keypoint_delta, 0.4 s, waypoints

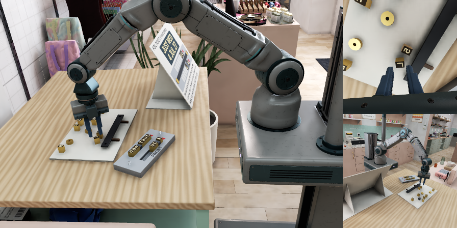R -293 571 912, 0 100 -1, 92 0 39, 23. Base. Camera 629, -3 49 87, 100 6 0

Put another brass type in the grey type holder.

R500524502499500499499500499 B500500500
